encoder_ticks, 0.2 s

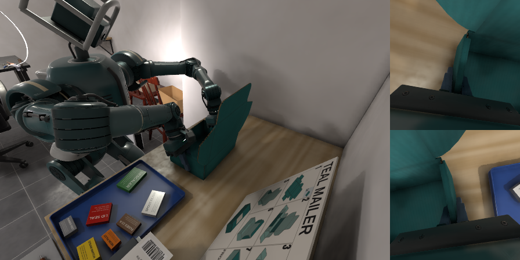R joints 108 22 -115 115 -105 76 115, 440 -81 28, 37 -14 -92, -35 -94 0, 9. L joints 87 40 -92 101 -106 71 42, 528 131 22, 32 -14 -94, -37 -93 1, 13. Torso joints 255. Base. Camera 593 -534 512, -23 79 -56, 96 29 1
3276,2301,739,3355,858,2907,3359,9,3032,2502,1006,3196,838,2850,2526,13,255,0,0,2048

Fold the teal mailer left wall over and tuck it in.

3290,2305,752,3366,872,2918,3353,28,3046,2516,1017,3226,827,2855,2542,32,254,0,0,2048
